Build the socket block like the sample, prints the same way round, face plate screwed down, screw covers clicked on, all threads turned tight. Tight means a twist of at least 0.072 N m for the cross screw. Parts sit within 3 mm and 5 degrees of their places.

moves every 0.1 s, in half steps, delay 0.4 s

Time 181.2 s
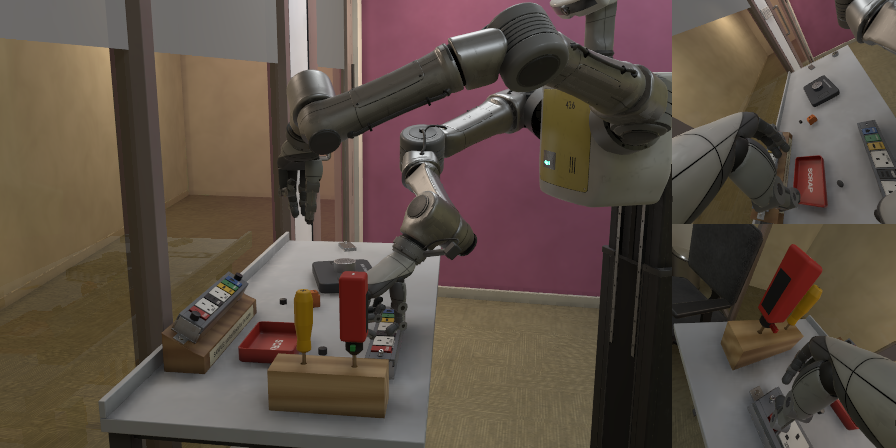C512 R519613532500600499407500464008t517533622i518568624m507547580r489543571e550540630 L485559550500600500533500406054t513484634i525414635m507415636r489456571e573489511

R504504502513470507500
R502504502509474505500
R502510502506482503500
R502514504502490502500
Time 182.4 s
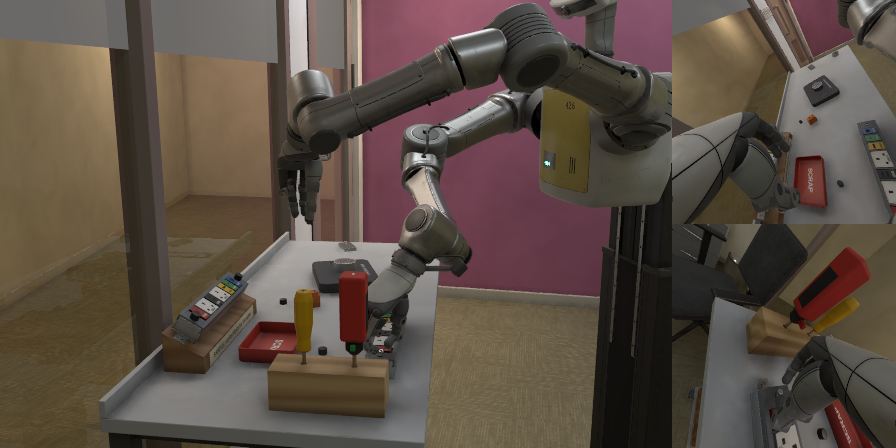C512 R519620532491599511423500436008t517533622i518568624m507547580r489543571e551541629 L485559550500600500533500406054t513484634i525414635m507415636r489456571e573489511

hold
R502498502t500502500i500498500
Rt501505500i501495500
hold
Rt501505500i500495500
Rt501505500i500495500
Rt501505500i500495500
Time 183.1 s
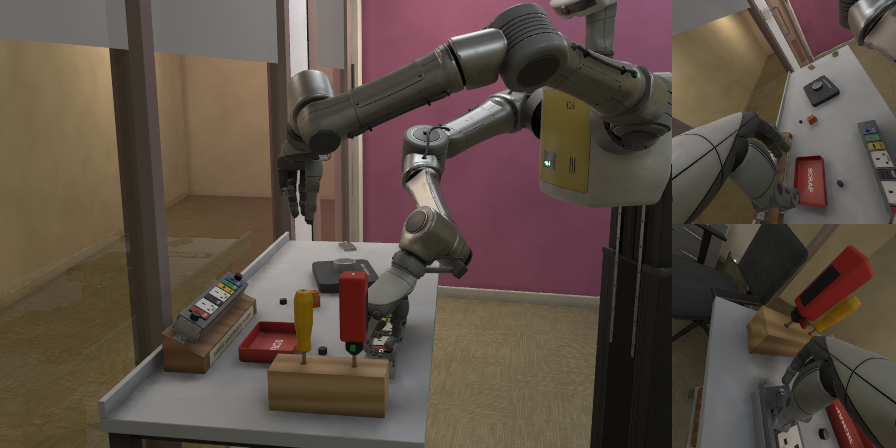C512 R519620532491599511423500436007t517534622i518568624m507547580r489543571e551541629 L485559550500600500533500406054t513484634i525414635m507415636r489456571e573489511

Rt501505500i501495500
Rt500501500i500499500
Rt500502499i500497498m500500499r500500499
Rm500500497r500501497
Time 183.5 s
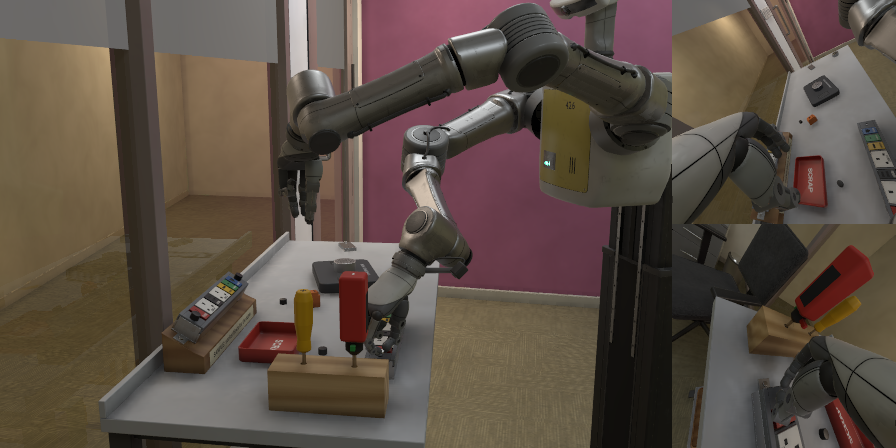C512 R519620532491599511423500436000t518540622i519561624m507547580r489543571e551541628 L485559550500600500533500406054t513484634i525414635m507415636r489456571e573489511

Rt501504499i501496498r500500497
Rm500500497r500501497
hold
Rm500500498
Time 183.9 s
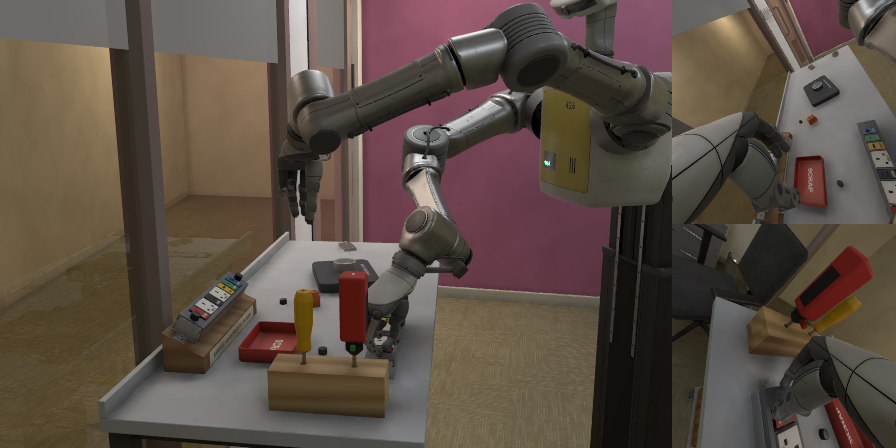C512 R519620532491599511423500436000t518542623i519560624m507547579r489543570e551541628 L485559550500600500533500406054t513484634i525414635m507415636r489456571e573489511

hold
hold
R500496504
R501494506
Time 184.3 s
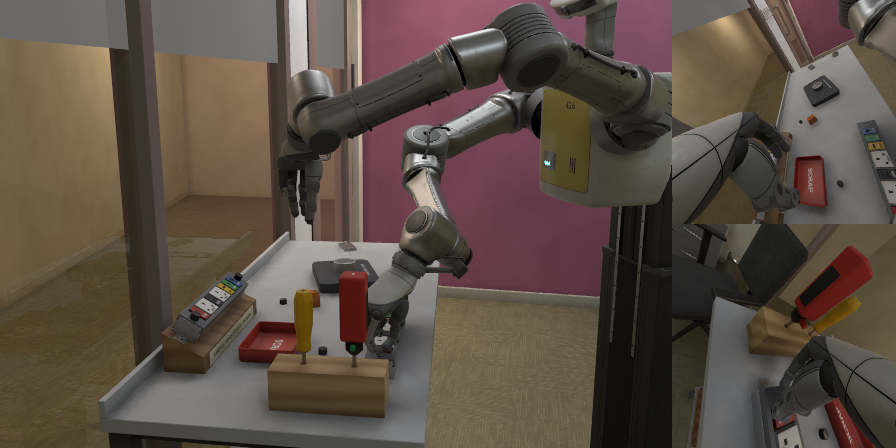C512 R519620532491599511423500436000t518542623i519560624m507547576r489545567e551541629 L485559550500600500533500406054t513484634i525414635m507415636r489456571e573489511

R499494506
R499494506
R499496506
R498498504
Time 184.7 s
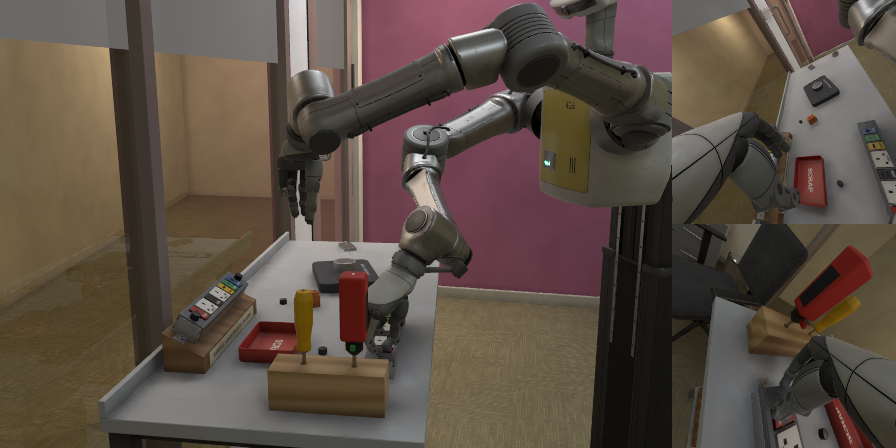C512 R519620532491599511423500436000t518541623i519560624m507547575r489545567e551541629 L485559550500600500533500406054t513484634i525414635m507415636r489456571e573489511

R500500502
hold
R502500500
R504502500
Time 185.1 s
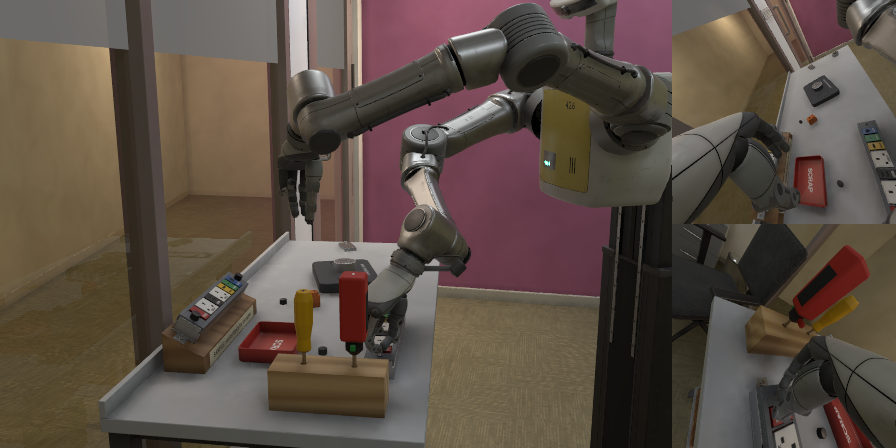C512 R518620533491599511423500436000t518542623i520559624m507547575r489545567e551541629 L485559550500600500533500406054t513484634i525414635m507415636r489456571e573489511

R504502502
hold
R504500504
R505500506
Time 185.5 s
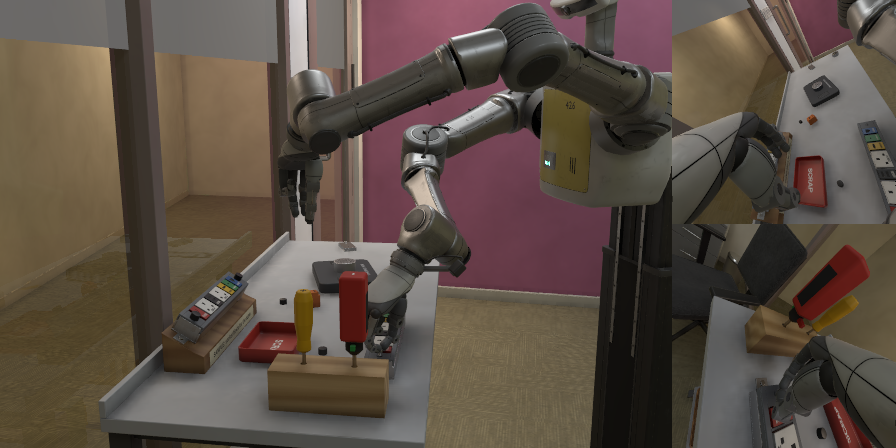C512 R518620533491599511423500436000t518541623i520559624m507547575r489545567e551541629 L485559550500600500533500406054t513484634i525414635m507415636r489456571e573489511

hold
R503502506
R501502506
R500502504
hold
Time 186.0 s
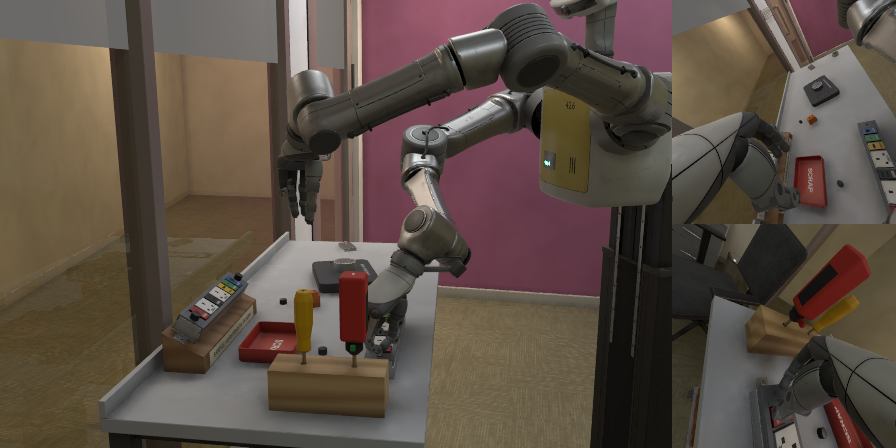C512 R518620533491599511423500436000t518542623i520560624m507547575r489545567e551541629 L485559550500600500533500406054t513484634i525414635m507415636r489456571e573489511

R498502502
hold
R500500502
R502500502
hold
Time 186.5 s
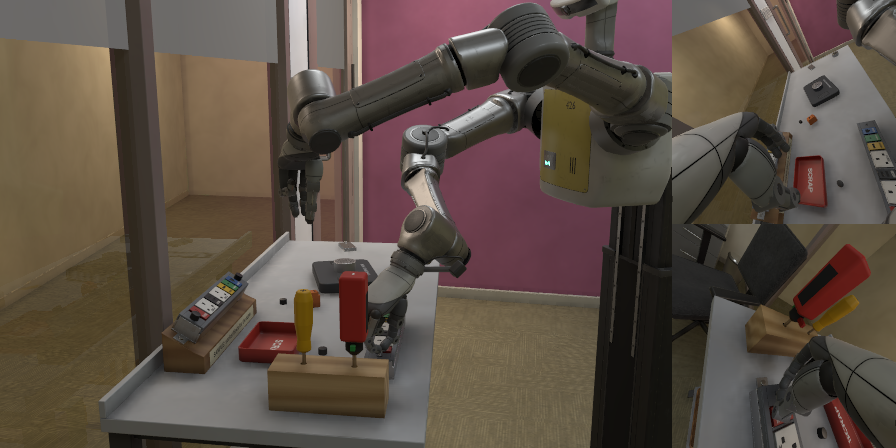C512 R518620533491599511423500436000t518542623i520560624m507547575r489545567e551541629 L486559550500600500533500406054t513484634i525414635m507415636r489456571e573489511

R504502502
hold
R504500504
hold
R502502504
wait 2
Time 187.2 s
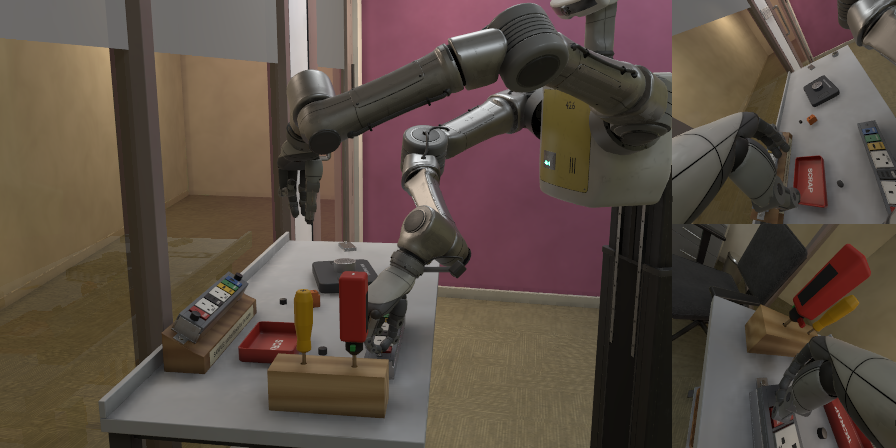C512 R518620533491599511423500436000t518541623i520559624m507547575r489545567e551541629 L485559550500600500533500406054t513484634i525414635m507415636r489456571e573489511

Rt500502499i500498500
Rt500499500i500499500
Ri500501500
Rt500499500
R502500504t500499500i500502500
Rt500498500i500502500
Rt499494500i499506500
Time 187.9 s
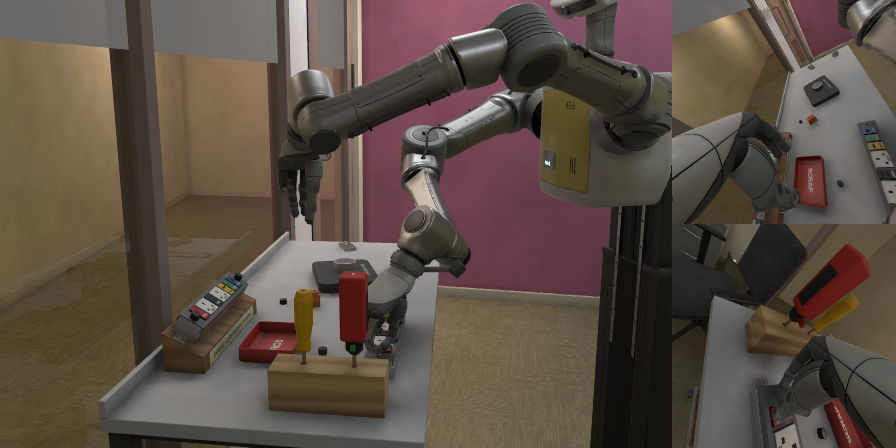C512 R518620533491599511423500436000t518541623i520559624m507547575r489545567e551541629 L485559550500600500533500406054t513484634i525414635m507415636r489456571e573489511

Rt499493499i499508500m500500503r500499502
Ri499506500m500500502r500499503
Rm500500504r500499503
Rr500500502
hold
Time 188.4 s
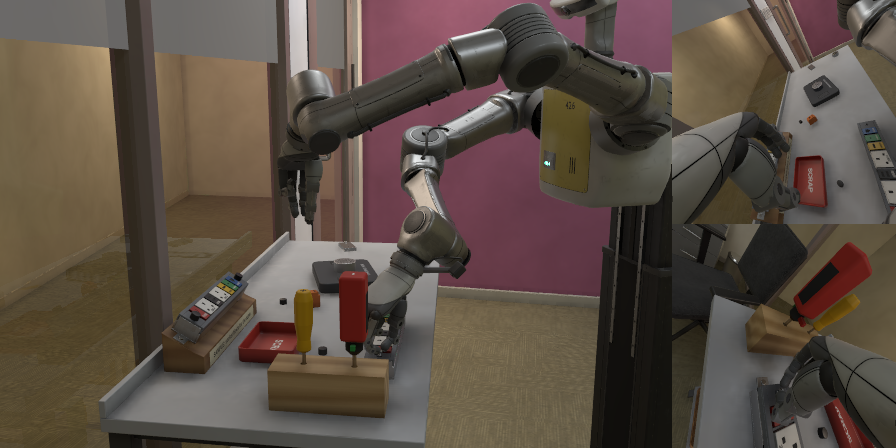C512 R518620533491599511423500436000t518538623i519563623m507547575r489545567e551541629 L485559550500600500533500406054t513484634i525414635m507415636r489456571e573489511

R502488504496500498500r500500501
R500472504489500493500e484486516
R499460506487500489500
R499460506487500487500
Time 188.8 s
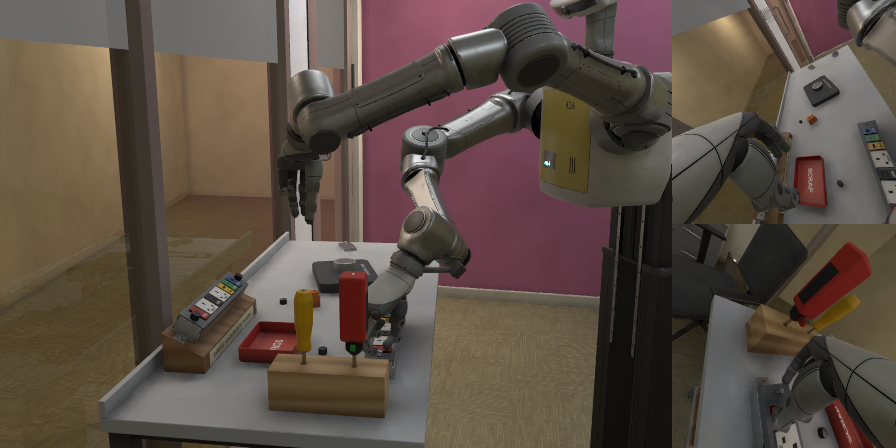C512 R518620533491599511423500436008t517533622i518569623m507547579r489543570e551541629 L485559550500600500533500406054t513484634i525414635m507415636r489456571e573489511

R500470504489500491500
R502484502493500495500
hold
hold
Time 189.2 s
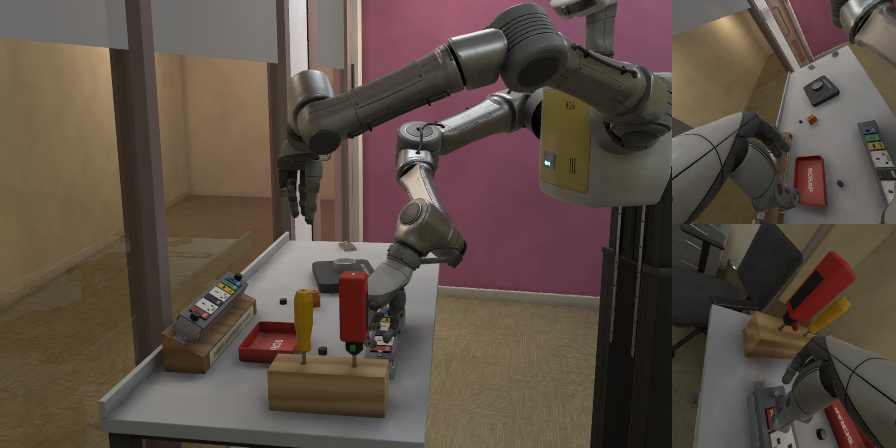C512 R518616533495600505423500436008t517533622i518569623m507547580r489543571e547539633 L485559550500600500533500406054t513484634i525414635m507415636r489456571e573489511

hold
hold
hold
hold
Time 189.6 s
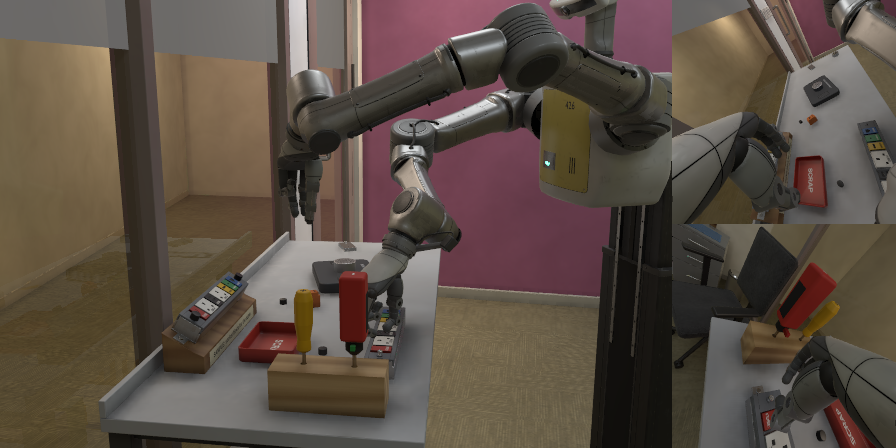C512 R518612533500600500423500436008t517533622i518569623m507547580r489543571e545537636 L485559550500600500533500406054t513484634i525414635m507415636r489456571e573489511

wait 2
R501490532507502505500
R500484562513502511500
R497480589513504511500e467472550
R499482605513506509500e464470564
R498486617509508507500e462472582
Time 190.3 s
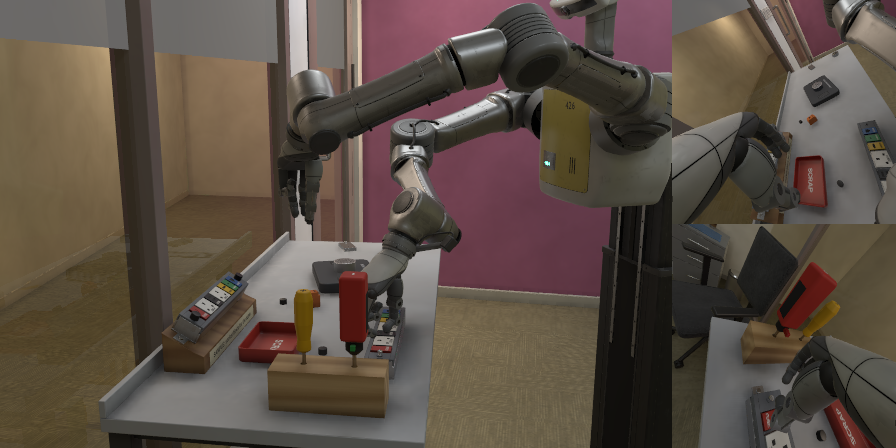C512 R518612533500600500423500436008t517533622i518569623m507547580r489543571e545537636 L485559550500600500533500406054t513484634i525414635m507415636r489456571e573489511

R496494619506506503500
R494496619504506500500
R494498619502506498500e478494597
R496498619502508498500e483488602
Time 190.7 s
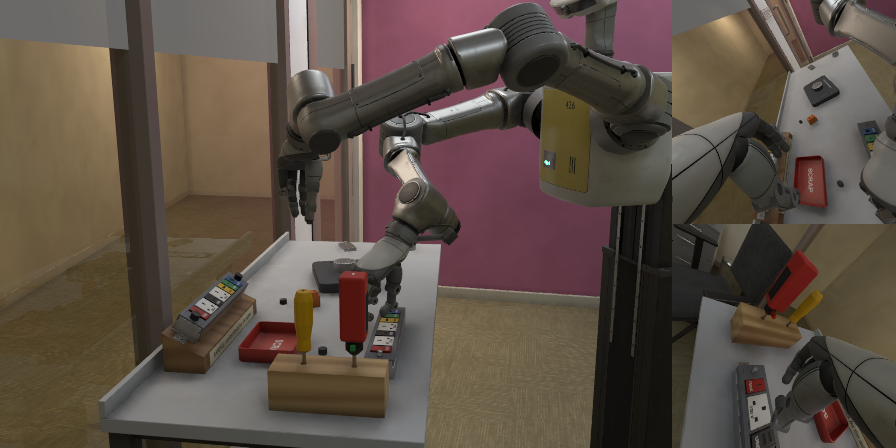C512 R518609549492599509421499438008t517533622i518569623m507547580r489543571e539532647 L485559550500600500533500406054t513484634i525414635m507415636r489456571e573489511

R496498619502508500500e488486602
R496498619502506500500e495492603
R496498619502506498500e501488606
R496500619502508498500e507488606
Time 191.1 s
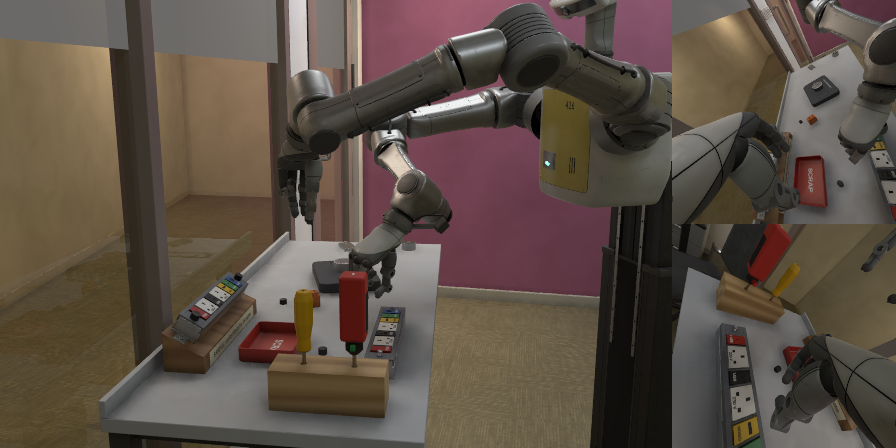C512 R516608574491599511419499442008t517533622i518569623m507547580r489543571e532529668 L485559550500600500533500406054t513484634i525414635m507415636r489456571e573489511

R494498617500508498500e513488601
R494498617502506500500e519488603
R496498617502506500500e527490606
R496498617500506500500e533486601
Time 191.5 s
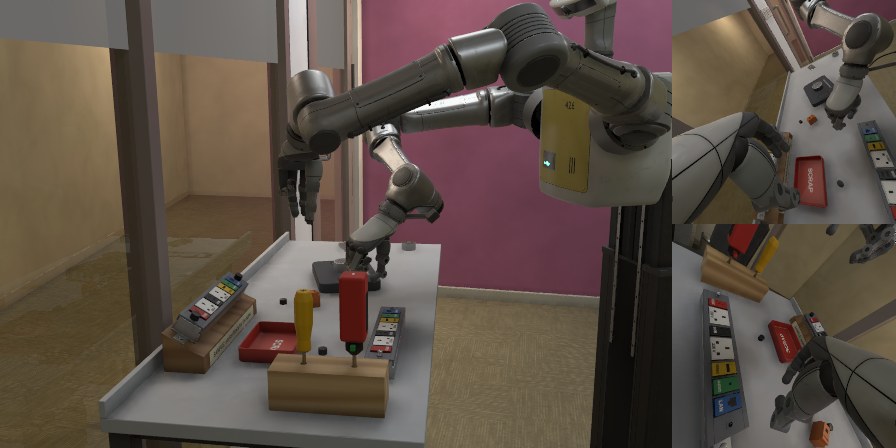C512 R515608598492599511416499445008t517533622i518569623m507547580r489543571e531527691 L485559550500600500533500406054t513484634i525414635m507415636r489456571e573489511

R496498617500508500500e539482601
R496500617502508498500e544480598
R496498615502506498500e550480593
R498498615500506500500e556480591
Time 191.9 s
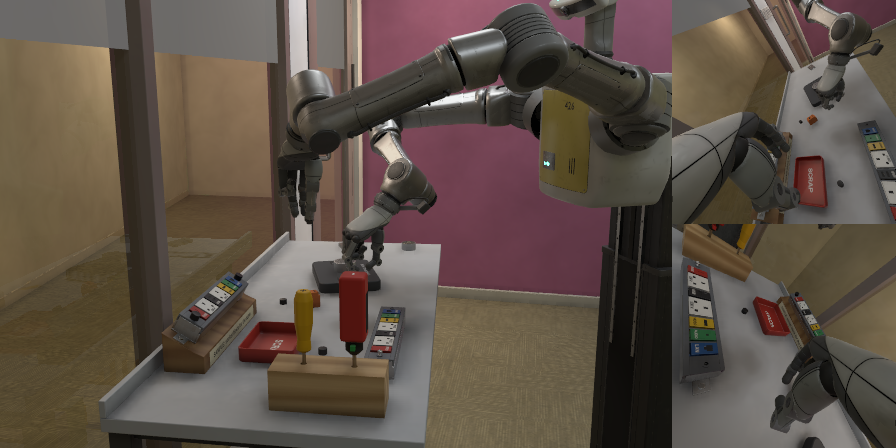C512 R514607623492599512414499450008t517533622i518569623m507547580r489543571e535525713 L485559550500600500533500406054t513484634i525414635m507415636r489456571e573489511

R496496615500506500500e561476586
R496498615500506500500e564474578
R496498615502506500500
R496500615502508500500
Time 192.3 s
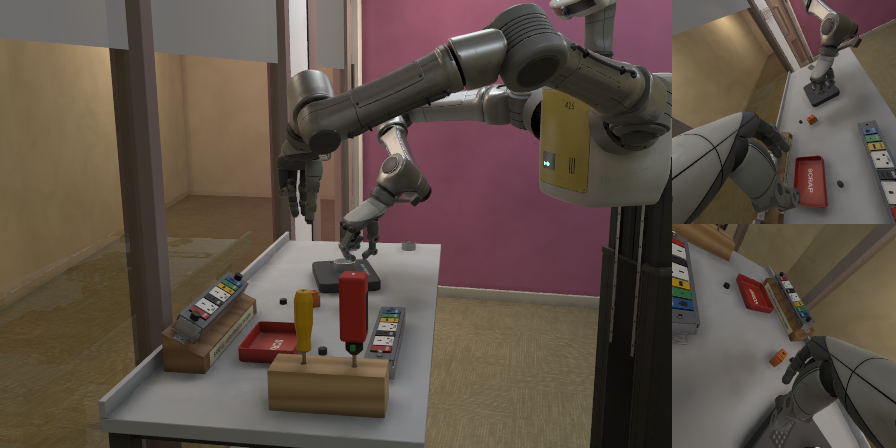C512 R513607647493599512411500454008t517533622i518569623m507547580r489543571e545521735 L485559550500600500533500406054t513484634i525414635m507415636r489456571e573490511

R496500613500508500500
R496502615500506500500e568474551
R496504615500506500500e563472542
R496508613500506500500
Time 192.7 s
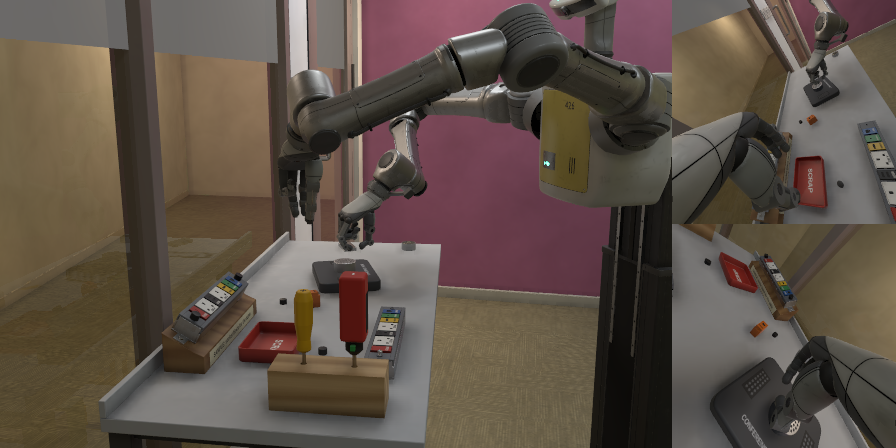C512 R512607672494599513409500458008t517533622i518569623m507547580r489543571e559515753 L485559550500600500533500406054t513484634i525414635m507415636r489456571e573490511

R496510613500506500500
R496510613500508500500
R496510613500508500500
R497512611500506500500
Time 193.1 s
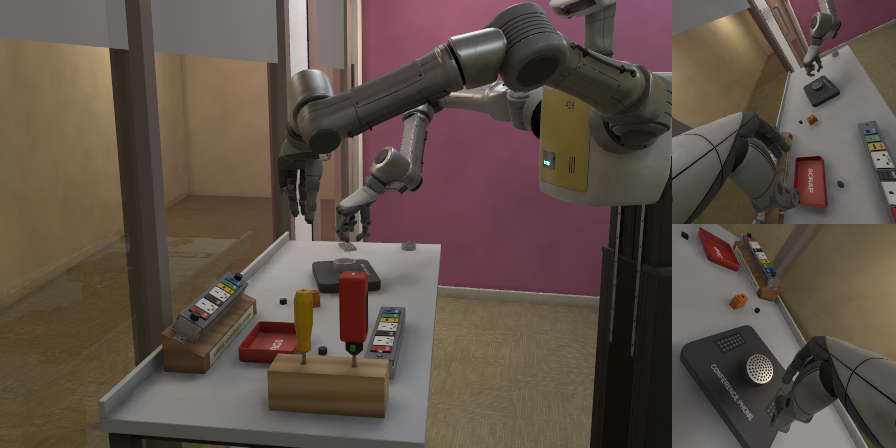C512 R511608699494599513407500463008t517533622i518569623m507547580r489543571e578509766 L485559550500600500533500406054t513484634i525414635m507415636r489456571e573490511

R498512613500506500500
R496512613500506500500
R496512613502508500500
R496512611502506502500
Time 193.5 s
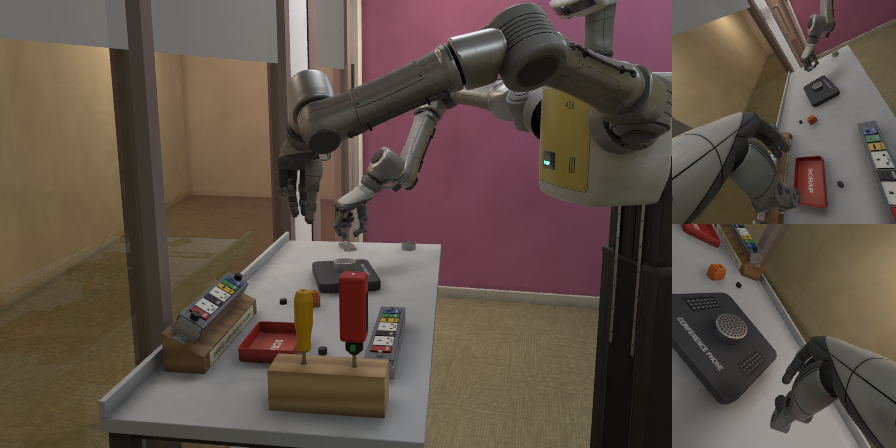C512 R510610720495599513406500467008t517533622i518569623m507547580r489543571e587507771 L485559550500600500533500406054t513484634i525414635m507415636r489456571e573490511

R497514611500506502500
R497518609500506500500
R497518603500506500500
R499514583500506502500
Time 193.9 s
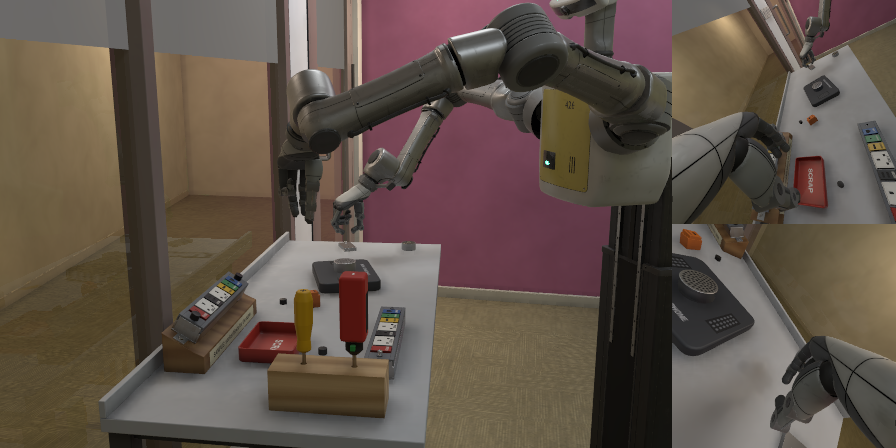C512 R509613745496599513404500471008t517533622i518569623m507547580r489543571e595506774 L485559550500600500533500406054t513484634i525414635m507415636r489456571e573490511

R500510562
R502504534
hold
R504498498502502500500
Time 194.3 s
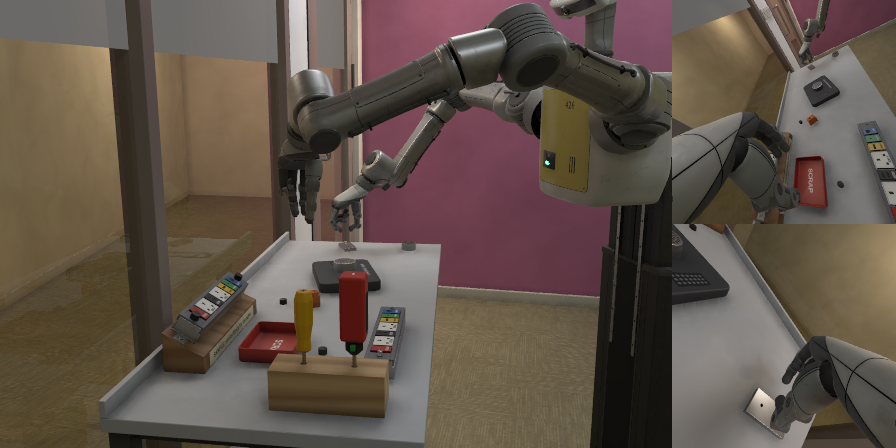C512 R507617768497599513403500475008t517533622i518569623m507547580r489543571e599510776 L485559550500600500533500406054t513484634i525414635m507415636r489456571e573490511

hold
hold
R504498500
hold
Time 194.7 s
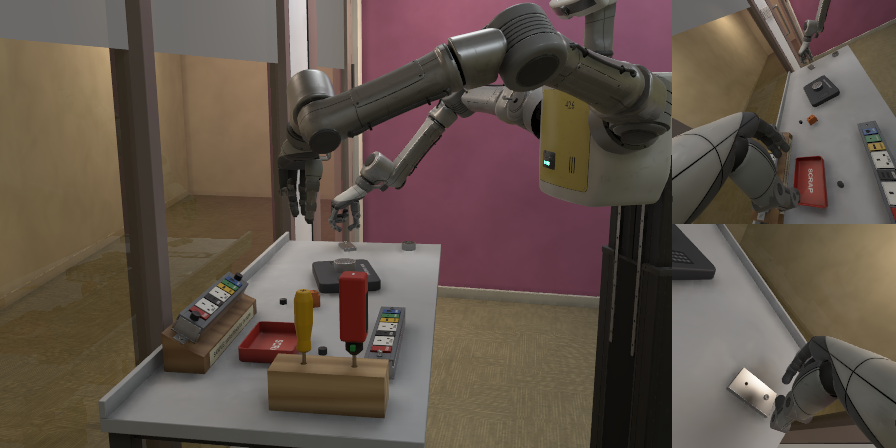C512 R507619777496599513403500477008t517533622i518569623m507547580r489543571e601514777 L485559550500600500533500406054t513484634i525414635m507415636r489456571e573490511

hold
hold
hold
R504518498
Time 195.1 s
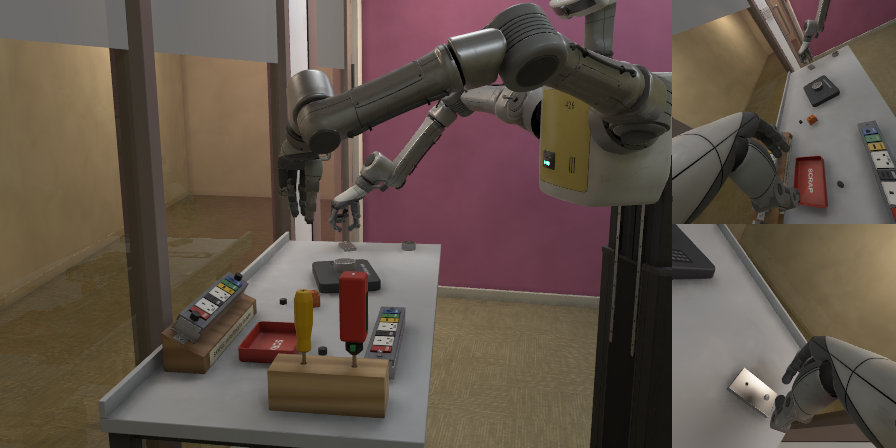C512 R507619776497599514403500477008t517533622i518569623m507547580r489543571e600513777 L485559550500600500533500406054t513484634i525414635m507415636r489456571e573490511

R506536497
R506538497
R504528498
R502518498
R504512498
hold
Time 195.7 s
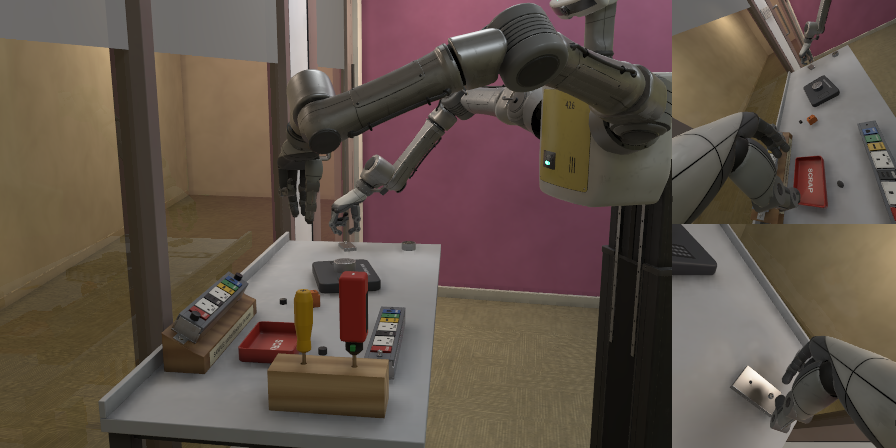C512 R507623776497599514403500477008t517533622i518569623m507547580r489543571e600517777 L485559550500600500533500406054t513484634i525414635m507415636r489456571e573490511

R504500500
hold
hold
hold
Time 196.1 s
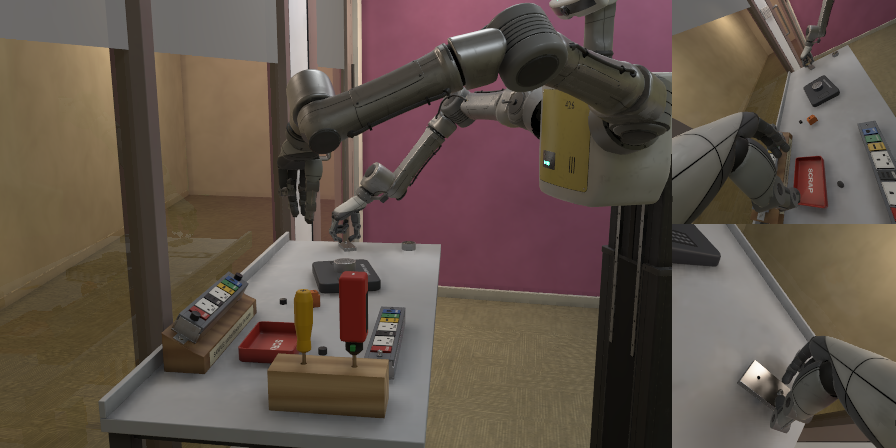C512 R507628776497599514403500477008t517533622i518569623m507547580r489543571e600522777 L485559550500600500533500406054t513484634i525414635m507415636r489456571e573490511

hold
R504498496
hold
R504496496
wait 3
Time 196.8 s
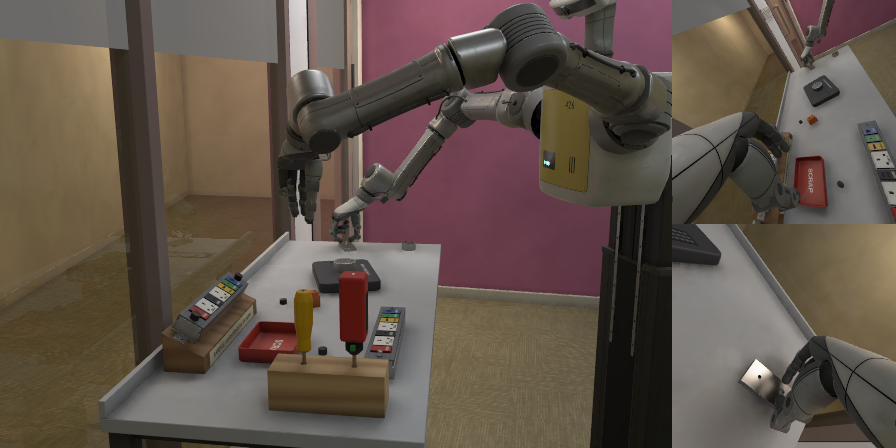C512 R507628776497599514403500477008t517533622i518569623m507547580r489543571e600522777 L485559550500600500533500406054t513484634i525414635m507415636r489456571e573490511

R502498502
Rt500501500i500499500
R502498502t501504500i500496500
hold
Rt500504500i500495500
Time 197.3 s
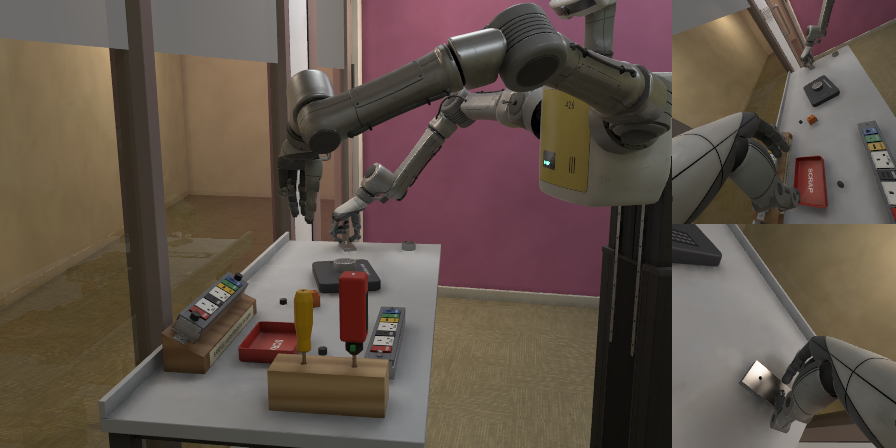C512 R507628775497599514403500477008t517533622i518569623m507547580r489543571e600522777 L485559550500600500533500406054t513484634i525414635m507415636r489456571e573490511

Rt501504500i501495500
Rt501504500i501495500
Rt501504500i501495500
Rt500504500i500495500
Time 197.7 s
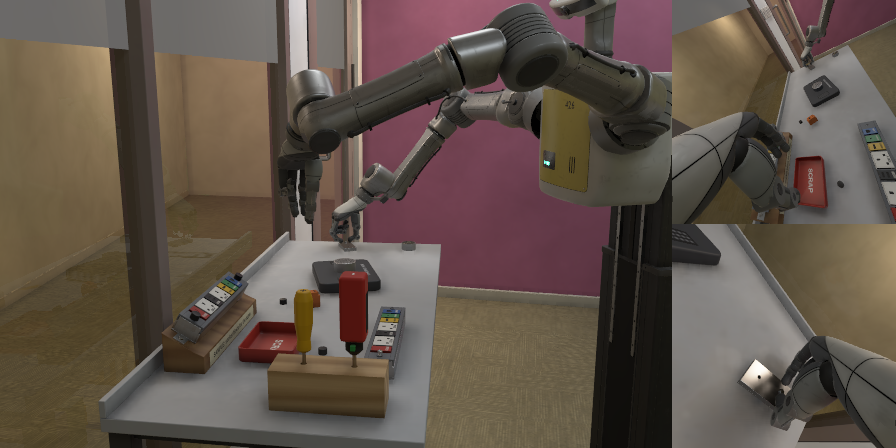C512 R507628776497599514403500477004t517536622i518566624m507547580r489543571e600522777 L485559550500600500533500406054t513484634i525414635m507415636r489456571e573490511

Rt500501500i500499499
Rt500501499i500499498m500500499r500500498
Rm500500497r500500497
Rt500503499i500498500
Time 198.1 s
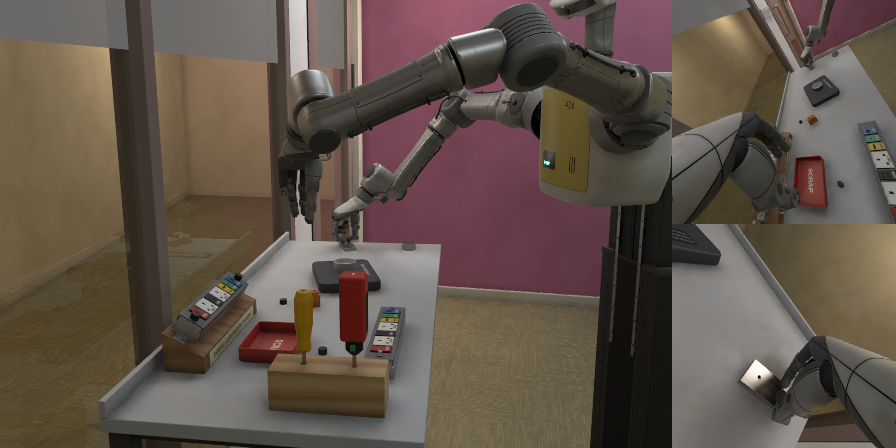C512 R507628776497599514403500477000t518540622i519560624m507547580r489543571e600522777 L485559550500600500533500406054t513484634i525414635m507415636r489456571e573490511

Rm500500497r500501498
Rr500501498
hold
R504498500t500503499
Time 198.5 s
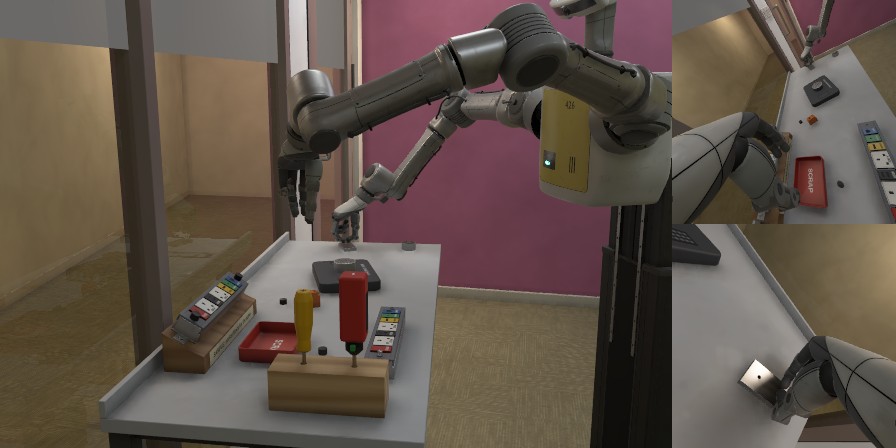C512 R507628776497599514403500477000t518540622i519559623m507547578r489544569e600522777 L485559550500600500533500406054t513484634i525414635m507415636r489456571e573490511

R504494500
R504488500
R504484498
R504480498m499500499
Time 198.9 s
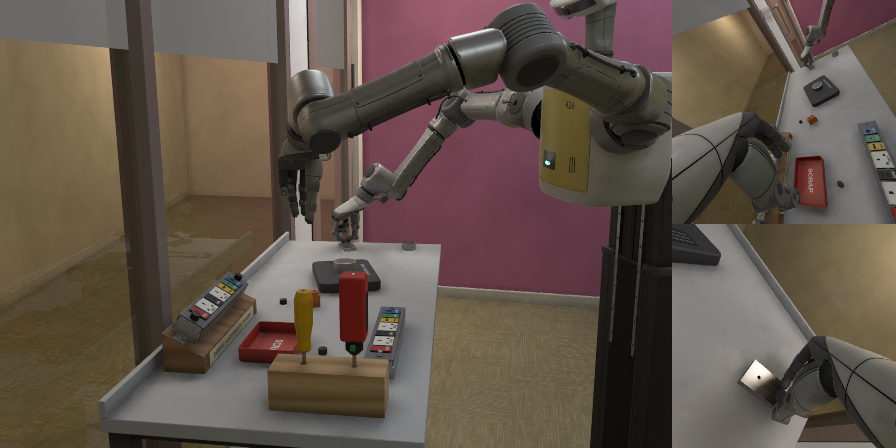C512 R507628776497599514403500477000t518540622i519559623m507547576r489544567e600522777 L485559550500600500533500406054t513484634i525414635m507415636r489456571e573490511

R502476498
R502472496
R506470483498500500500t500502500
R508470465t500502500
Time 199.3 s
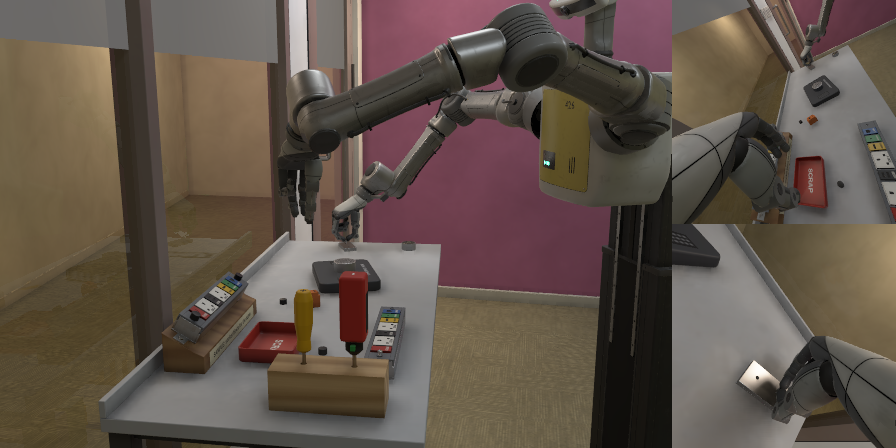C512 R508626776497599514403500477000t518541622i519559624m507547575r489544567e600520777 L485559550500600500533500406054t513484634i525414635m507415636r489456571e573490511

R511474436
R515476412500498500500t500502499i501497499
R517478398e481466490
R517480394500498500500e479474490
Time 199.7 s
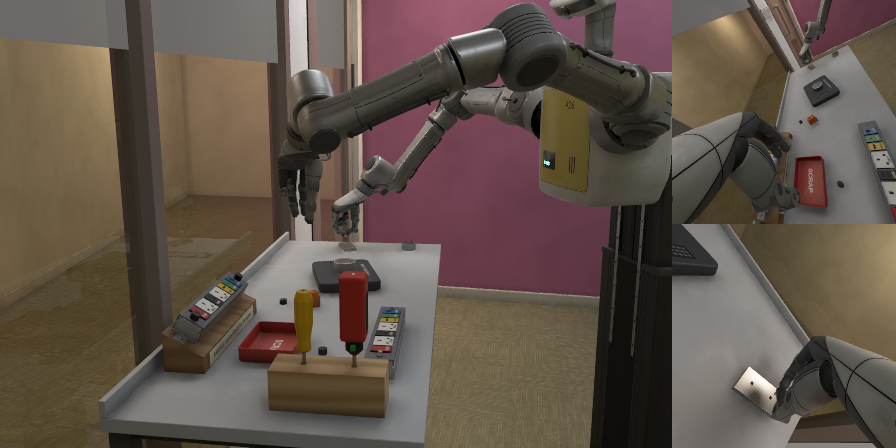C512 R508621775497599513403500477000t518542622i519559624m507547575r489544567e600515777 L485559550500600500533500406054t513484634i525414635m507415636r489456571e573490511

R517482390500496500500e477488490
R519484391e475498491
R517484390e469502489
R517486390500498500500
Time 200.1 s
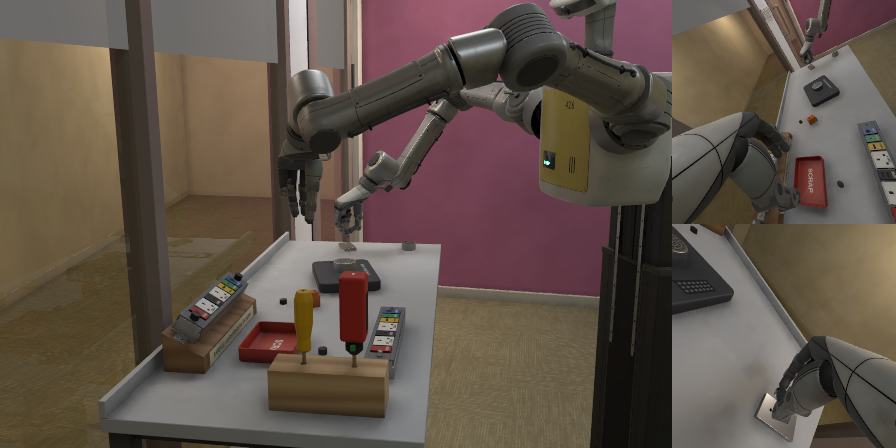C512 R510616758497599513403500477000t518542622i520559624m506547575r489544567e599508776 L485559550500600500533500406054t513484634i525414635m507415636r489456571e573490511

R517486390500496500500
R517484390
R517484390
R517486390500498500500
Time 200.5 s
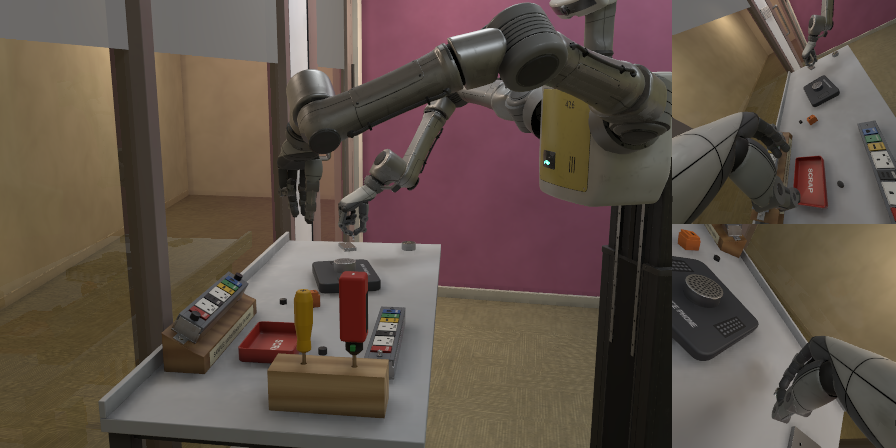C512 R513613735496599513403499475000t518542622i520559624m506547575r489544567e594506774 L485559550500600500533500406054t513484634i525414635m507415636r489456571e573489511

R517486390500496500500e434528465
R517488390
R515490390500498500500
R515492390500498500500
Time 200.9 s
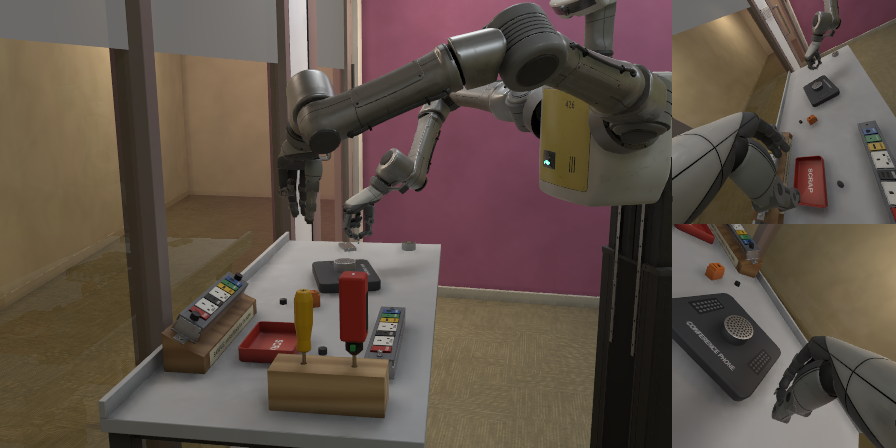C512 R516610712496599513404499474000t518542622i520559624m506547575r489544567e586510771 L485559550500600500533500406054t513484634i525414635m507415636r489456571e573489511

R517496390500498500500e419536436
R517498390500496500500
R517500390
R517502390500498500500
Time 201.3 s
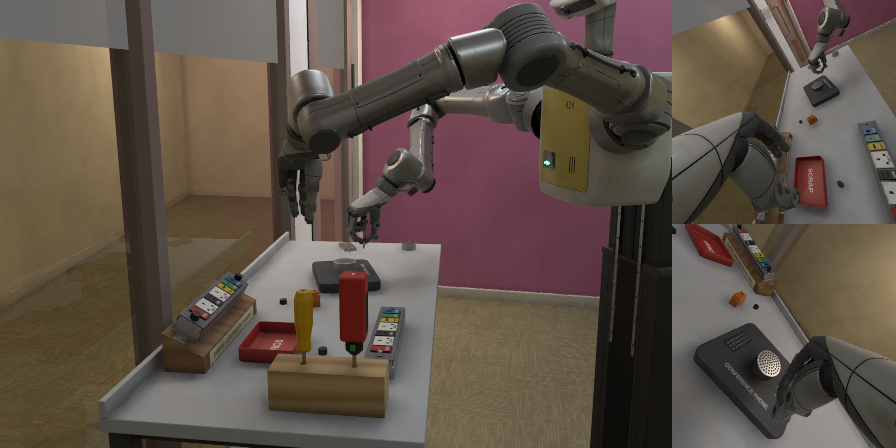C512 R519608689496599513404500472000t518542622i520559624m506547575r489544567e573516764 L485559550500600500533500406054t513484634i525414635m507415636r489456571e573490511

R517502390e430540407
R517502390500498500500e433530396
R517500390e441528396
R517500390500498500500e451530393
